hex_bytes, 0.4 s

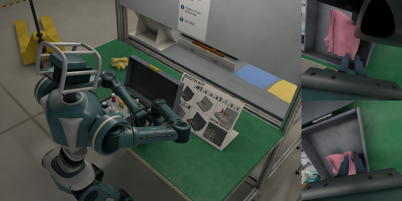R 20 1251 1228, -18 97 16, 67 24 -70, 18. L -51 1254 1160, -5 96 28, 69 23 -69, 18. Base. Camera 2094, 1 65 76, 100 -1 0

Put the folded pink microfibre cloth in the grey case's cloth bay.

7F27D56C66F97F57F2CF082F7DC6C570E8007D9CF0800800800
